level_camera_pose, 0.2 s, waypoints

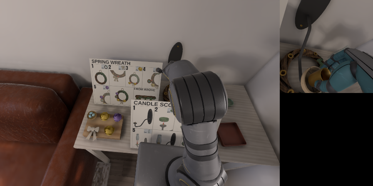R 207 581 465, 0 100 0, 78 0 63, 23, tips 13 20 104, 18 56 105, 3 56 105. Base. Camera 776, 0 82 58, 100 0 0
R552645366500600500578500563023t500500500i500500500m500500500 B500500500

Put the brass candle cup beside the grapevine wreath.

R551645366499600500541501591008t500516496i499492498m500496499
